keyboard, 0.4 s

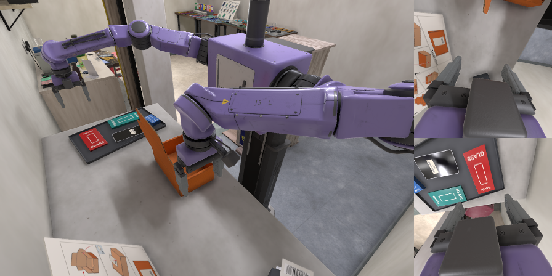R -591 454 828, 0 100 0, -82 0 -57, 94. L -14 412 342, 1 100 -1, 82 0 57, 94. Base. Camera 1465, 0 63 78, 100 0 0

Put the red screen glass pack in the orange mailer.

R> d3 f25 s4 q2
